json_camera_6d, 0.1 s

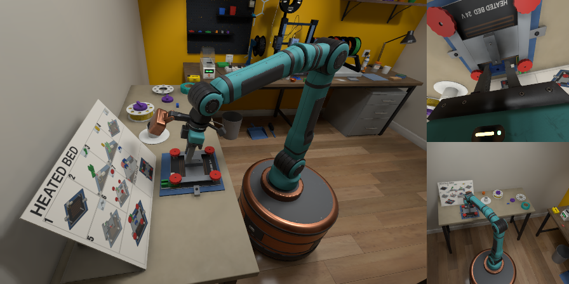R -90 46 717, -29 79 55, 15 60 -78, 30. Camera 563, 6 -79 -61
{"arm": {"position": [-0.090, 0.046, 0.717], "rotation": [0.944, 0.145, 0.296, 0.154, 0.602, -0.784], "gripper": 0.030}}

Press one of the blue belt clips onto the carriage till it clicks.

{"arm": {"position": [-0.091, 0.051, 0.723], "rotation": [0.944, 0.145, 0.297, 0.154, 0.603, -0.782], "gripper": 0.020}}
